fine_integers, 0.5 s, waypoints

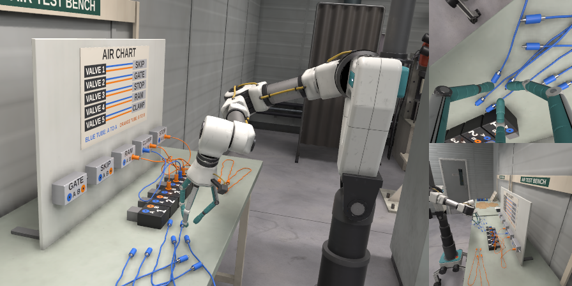R 438 -5 83, 24 -19 -95, 88 45 13, 26, tips 0 -19 200, 17 10 200, -16 9 200. Base. Camera 153 1034 607, 21 -94 -26, -97 -23 7
43805,-492,8347,15011,24053,-517,2556,0,-1918,19977,1683,951,19963,-1650,946,19969,0,0,0

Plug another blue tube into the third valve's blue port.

43957,-655,1552,14880,24045,-506,2553,0,-1914,19980,1686,962,19958,-1644,935,19974,-6,-1,0
